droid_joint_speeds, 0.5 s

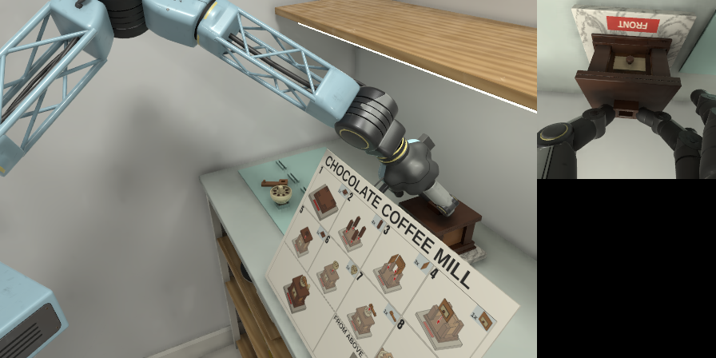R joints -1 58 -59 98 -81 -35 18, 741 -537 925, 47 -40 -79, 61 79 -4, 28, tips 0 -28 175, 30 94 176, 0 23 177, -30 95 177. Torso joints 473. Base. Camera -17 -640 1438, 71 47 -52, 51 -85 -8

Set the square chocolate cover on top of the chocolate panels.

[0.00, 0.00, 0.00, 0.00, 0.01, 0.00, -0.01, 0.83, 0.000, -0.027, 0.008, 0.000, 0.000, 0.000, 0.000, 0.040, 0.014, 0.000, 0.000, 0.000, 0.000, 0.000, 0.000, 0.000]
